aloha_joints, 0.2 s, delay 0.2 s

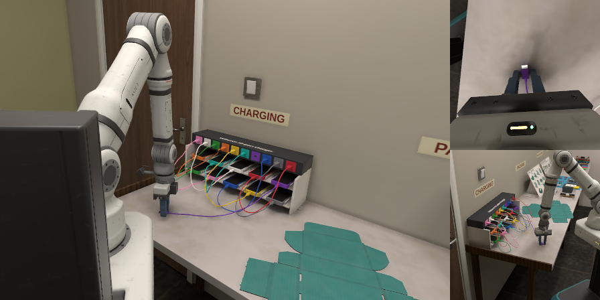R joints 28 40 133 -3 7 -96, 385 -171 12, 0 -1 -100, 95 -32 0, 24. Torso joints 594. Base. Camera -480 -135 537, 91 -26 -31, -25 -97 7
[0.481, 0.692, 2.326, -0.048, 0.124, -1.680, 0.22, 0.594, 0.000, 0.000, 0.000]

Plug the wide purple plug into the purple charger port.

[0.485, 0.695, 2.322, -0.007, 0.132, -1.724, 0.00, 0.593, 0.000, 0.000, 0.000]
